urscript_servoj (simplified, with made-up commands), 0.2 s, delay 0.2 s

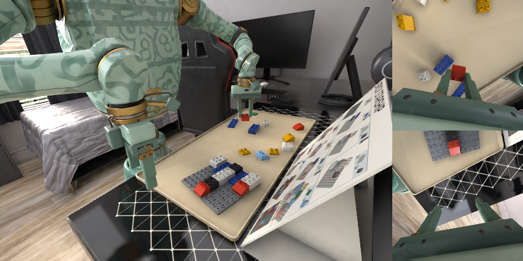R joints 55 44 -71 110 96 -110 13, 401 -199 136, -1 0 -100, 99 -10 -1, 80. L joints 25 68 -55 123 80 -90 32, 303 319 89, 1 -1 -100, -72 -69 0, 30. Torso joints 389. Base. Camera 730 -322 372, -69 59 -42, 67 74 -7
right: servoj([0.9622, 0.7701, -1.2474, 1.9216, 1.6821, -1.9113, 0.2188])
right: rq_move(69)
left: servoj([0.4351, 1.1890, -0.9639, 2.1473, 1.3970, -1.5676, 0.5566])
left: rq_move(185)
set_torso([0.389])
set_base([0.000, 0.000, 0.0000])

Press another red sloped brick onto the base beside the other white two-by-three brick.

right: servoj([0.9615, 0.7707, -1.2467, 1.9214, 1.6818, -1.9100, 0.2171])
left: servoj([0.5944, 0.8631, -1.0808, 2.0976, 1.4373, -1.8725, 0.5711])
left: rq_move(254)
set_base([0.000, 0.000, -0.0005])
